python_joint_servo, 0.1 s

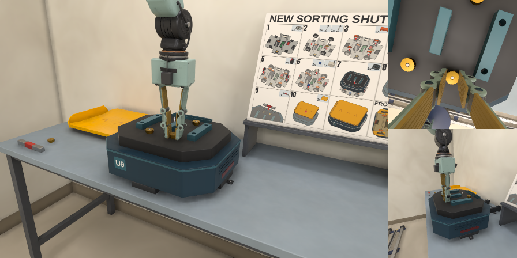R joints 4 39 106 0 35 168, 778 -52 189, 0 0 -100, 14 -99 0, 26. Torso joints 167. Base. Camera 52 -495 510, 84 42 -34, 46 -89 3
arm.servo_j([0.070, 0.688, 1.851, 0.002, 0.605, 2.927])
arm.gripper.move(0.026)
torso.move(0.167)
base.move(0.000, 0.000, 0.000)

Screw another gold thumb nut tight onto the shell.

arm.servo_j([0.070, 0.688, 1.851, 0.002, 0.605, 2.926])
arm.gripper.move(0.036)
